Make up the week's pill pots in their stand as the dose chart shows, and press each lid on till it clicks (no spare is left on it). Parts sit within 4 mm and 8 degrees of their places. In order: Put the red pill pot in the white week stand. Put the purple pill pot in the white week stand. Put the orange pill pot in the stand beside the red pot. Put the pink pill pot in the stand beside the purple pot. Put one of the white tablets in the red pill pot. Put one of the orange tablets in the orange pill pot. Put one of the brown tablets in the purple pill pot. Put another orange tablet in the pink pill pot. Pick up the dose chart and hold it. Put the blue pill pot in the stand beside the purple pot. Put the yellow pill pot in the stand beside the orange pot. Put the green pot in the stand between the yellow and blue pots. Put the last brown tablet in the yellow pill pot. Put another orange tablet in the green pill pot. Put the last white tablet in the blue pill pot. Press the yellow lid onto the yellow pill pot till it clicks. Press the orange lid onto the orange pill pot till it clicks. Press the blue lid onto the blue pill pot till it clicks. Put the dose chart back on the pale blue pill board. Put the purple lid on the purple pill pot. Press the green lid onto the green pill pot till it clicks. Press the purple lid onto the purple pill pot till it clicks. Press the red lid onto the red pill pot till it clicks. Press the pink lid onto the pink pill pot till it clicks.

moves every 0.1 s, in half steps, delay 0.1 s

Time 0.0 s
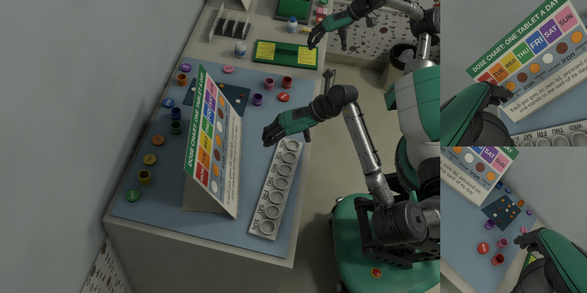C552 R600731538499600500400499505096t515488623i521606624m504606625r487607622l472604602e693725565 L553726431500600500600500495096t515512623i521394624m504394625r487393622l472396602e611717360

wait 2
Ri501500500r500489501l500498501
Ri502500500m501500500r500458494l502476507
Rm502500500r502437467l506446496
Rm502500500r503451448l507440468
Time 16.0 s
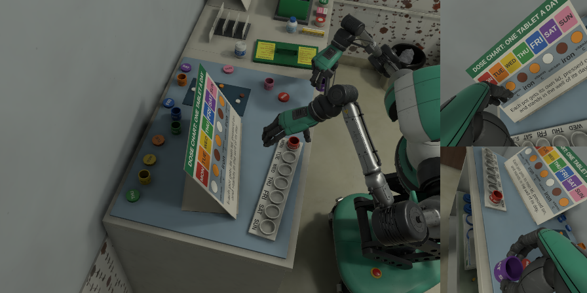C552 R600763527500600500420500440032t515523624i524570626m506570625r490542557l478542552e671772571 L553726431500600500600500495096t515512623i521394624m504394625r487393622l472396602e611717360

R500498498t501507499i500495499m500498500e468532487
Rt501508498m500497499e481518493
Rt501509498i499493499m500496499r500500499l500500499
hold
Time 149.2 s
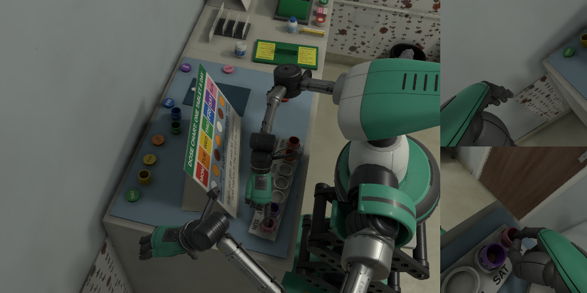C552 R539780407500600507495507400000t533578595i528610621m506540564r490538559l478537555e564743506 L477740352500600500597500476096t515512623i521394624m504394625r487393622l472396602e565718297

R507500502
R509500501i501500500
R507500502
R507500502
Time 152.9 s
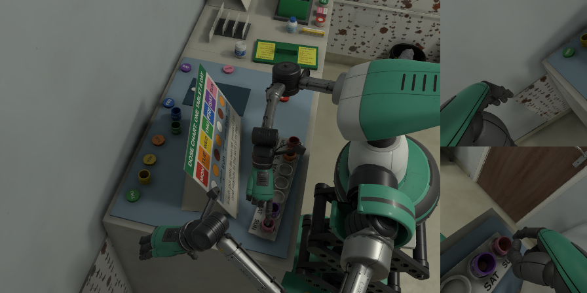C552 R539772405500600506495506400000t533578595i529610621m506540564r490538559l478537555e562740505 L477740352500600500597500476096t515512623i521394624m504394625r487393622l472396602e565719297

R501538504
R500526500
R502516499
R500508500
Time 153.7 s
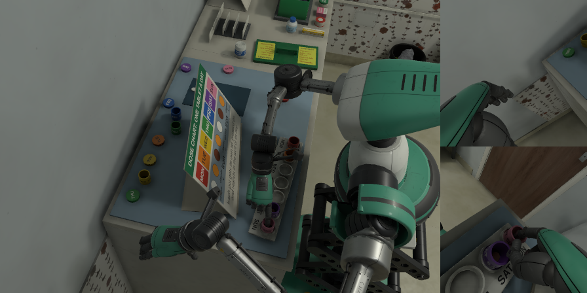C552 R540782407500600506495506400000t533578595i529610621m506540564r490538559l478537555e564745507 L477740352500600500597500476096t515512623i521394624m504394625r487393622l472396602e565718297

R508500504
hold
R503498501i501499500
R502490499
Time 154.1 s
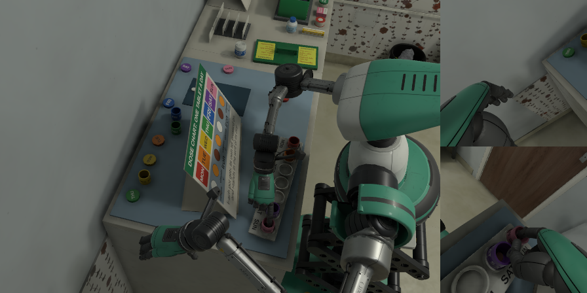C552 R541782408500600506495506400000t533578595i528610621m506540564r490538559l478537555e565745508 L477740352500600500597500476096t515512623i521394624m504394625r487393622l472396602e565719297

R500480500
R500462500
R499446496
R490440472i499501500
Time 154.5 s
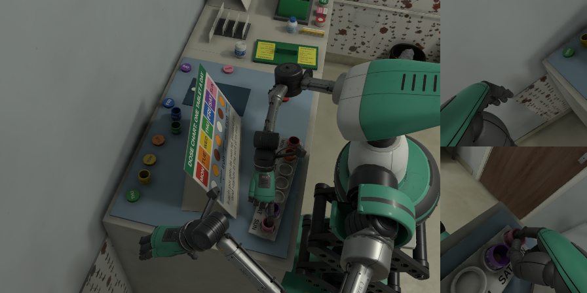C552 R541780408500600507495506400000t533578595i529609621m506540564r490538559l478537555e564743508 L477740352500600500597500476096t515512623i521394624m504394625r487393622l472396602e565719297

R480446446e463466445
R473460427496500499500e463472433
R471472421494500500500
R474480429492500501500
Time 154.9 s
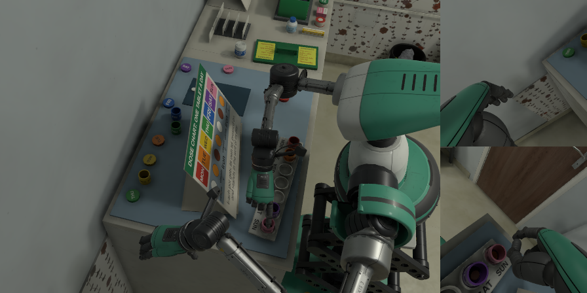C552 R538767398500600506495506400000t533578595i528610621m506540564r490538559l478537555e558737498 L477740352500600500597500476096t515512623i521394624m504394625r487393622l472396602e565718297

R478484440492500501500
R482486451
R486490462496500501500
R492494479
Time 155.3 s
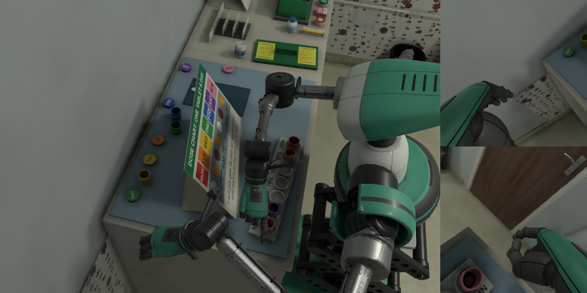C552 R533764385501600501495501400000t533578595i528610621m506540564r490538559l478537555e554736486 L477740352500600500597500476096t515512623i521394624m504394625r487393622l472396602e565718297

hold
hold
hold
hold
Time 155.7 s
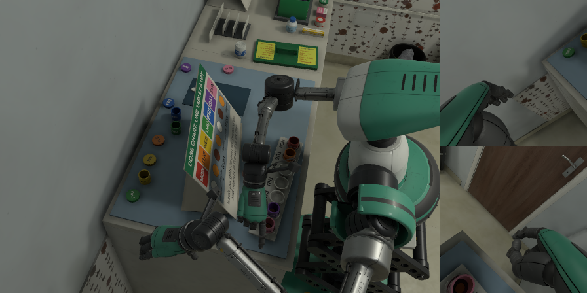C552 R532763382500600500495500400000t533578595i528610621m506540564r490538559l478537555e553735484 L477740352500600500597500476096t515512623i521394624m504394625r487393622l472396602e565718297

hold
Lr500502500
Li501500500m501500500r500520501l501508504
Li502500500r501552487l503537506
Li502500500m502500500r502561457l507561486
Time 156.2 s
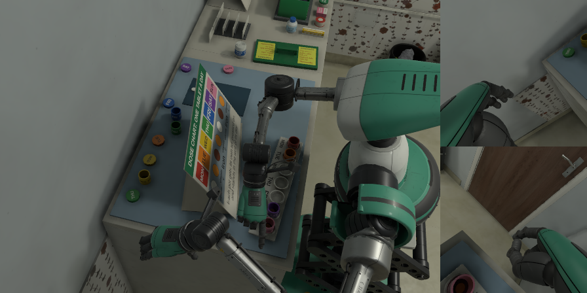C552 R532763382500600500495500400000t533578595i528610621m506540564r490538559l478537555e553735484 L477740352500600500597500476096t515512623i521394624m504394625r488400622l472398603e565718297

Lr502540448l506552460
Lr502512463l504524456
Lr501501488l500503475
Lr500500498l500500492
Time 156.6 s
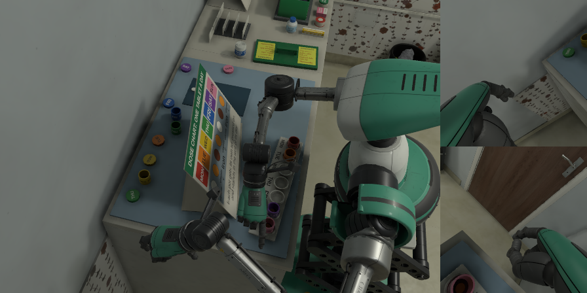C552 R532763382500600500495500400000t533578595i528610621m506540564r490538559l478537555e553735484 L477740352500600500597500476096t515512623i523394624m506394625r490460569l479462566e565718297

R502498506 L502498506t500498501i500506501m500503500r500500497l500500495
R505498532 L503490531t500492501i500511501m500508500
R511498564 L504480563499498498500t500489501i501514500m500512500
R516496592498500501500e529508585 L505472590499496498500t500488501i501512500m500512500
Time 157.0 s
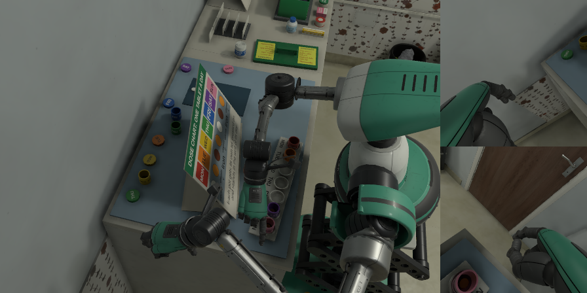C552 R532763386500600500495500400000t533578595i528610621m506540564r490538559l478537555e554736486 L477739356500600500597500476090t515507624i523404625m506400625r490460566l478461560e564718298

R519496606e539506594 L508470604499496498500t500488500i500512500m500512500
R519496610 L509466607499494498500t500488500i500513500m500512500
R521496610 L509468605499494496500t500488500i500505500m500512500
R521496610 L506468604499494496500t500490500i500505500m500505500e445454565
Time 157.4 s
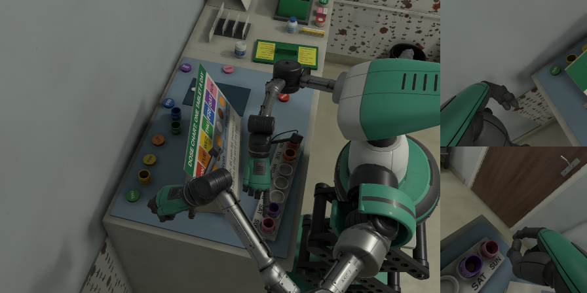C552 R536762408499600499495499400000t533578595i528610621m506540564r490538559l478537555e562738505 L479732377502600500598498480058t515491624i524420625m506416625r490460566l478461559e553712306

R519498610 L506468604499494496500t500497500m500505500
R519498610 L509466605499492498500t500497500
R519496610 L509468607501492497500i500502500
R519496610e583490565 L507468606501494497500t500490499i500505500m500505499r500499498l501499498
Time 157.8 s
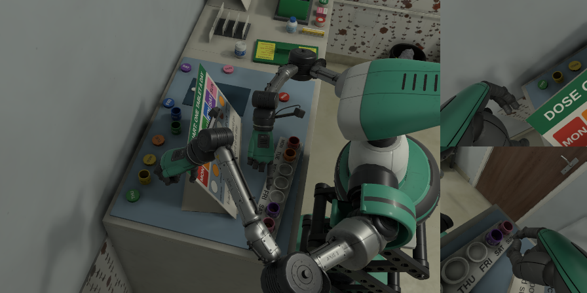C552 R540761431499600499495499400000t533578595i528610621m506540564r490538559l478537555e576740523 L480726400505600499599495485047t515485625i524423625m506422625r490460566l478461559e541703321

R518498608 L506468604499494496500t500499500i500501500m500501500r500499500l501500500
R518502602 L509468605499494496500i500498500l500500501e476462598
R516506592 L509468605501494497500i500497500r500500501e484462602
R515510576 L506470604501494497500
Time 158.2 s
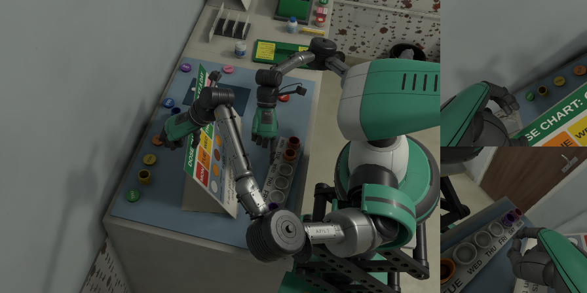C552 R544762453499600499495499400000t533578595i528610621m506540564r490538559l478537555e595738535 L482719422508600499599492489043t515482624i524424625m506424625r490459566l479461559e534695341

R511512560 L508472604499494498500
R506510534 L508480597499494498500
L507488589
R500500500 L504500575502498499500
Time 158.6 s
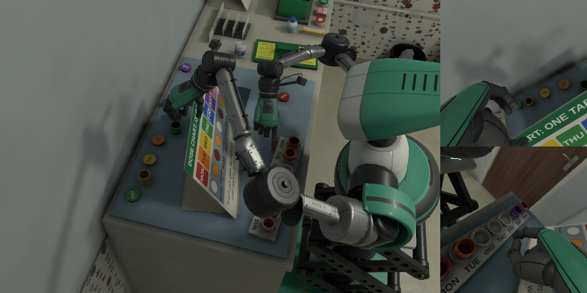C552 R546763463499600499495499400000t533578595i528610621m506540564r490538559l478537555e606736540 L483714441510600499599490494045t515483625i524423625m506424625r490459566l478461560e533690364

L504508558e510496556
L503506533e507496531
L502500512501498502500
hold
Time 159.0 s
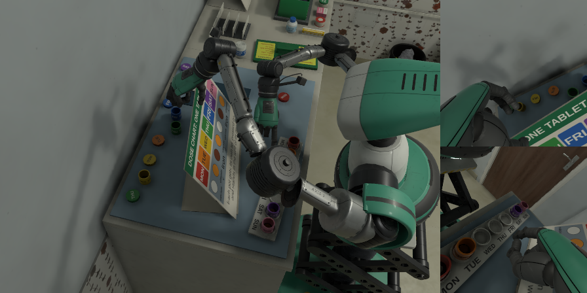C552 R546764464500600500495500400000t533578595i528610621m506540564r490538559l478537555e606736540 L484715454510599499599490495045t515483625i524423625m506424625r490459566l478461560e535689376

hold
hold
hold
L507518495500502500500t500493500i500506500m500506500
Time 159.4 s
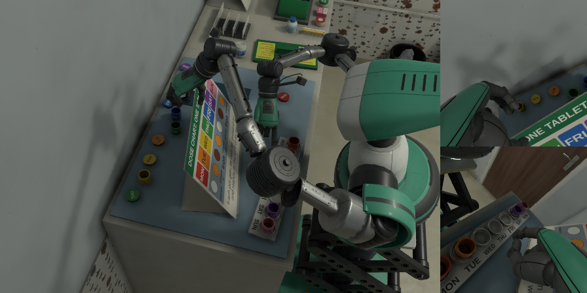C552 R546764464500600500495500400000t533578595i528610621m506540564r490538559l478537555e606737540 L484715454510599499599490495045t515483625i524423625m506424625r490459566l478461560e535689377

L514538493t500488500i500511500m500511500
L514546493500502500500t500488500i500512500m500512500
L511542496500502500500t500496499i500502499m500502499
L508536497500502500500t500499500i500502500m500501500
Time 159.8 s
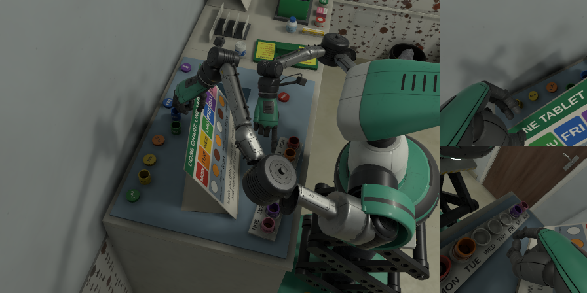C552 R546764464500600500495500400000t533578595i528610621m506540564r490538559l478537555e606737540 L486721453510600499599490494024t515473625i524433626m506433625r490459566l478461560e533692373

L506528498500502500500t500497500i500504500m500505500
L502516499i500504500m500504500
L502508499t500495500i500505500m500505500
Lt500495500i500505500m500505500
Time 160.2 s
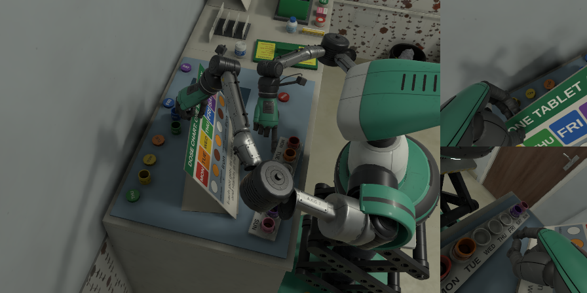C552 R546764464500600500495500400000t533578595i528610621m506540564r490538559l478537555e606737540 L487728452510600499599490493016t515469624i524437625m506438625r490459566l478461560e531694370

Lt500496500
Lt500495500i500505500m500505500
L500500500t500499500i500505500m500505500
Lt499500500i500505500m500505500
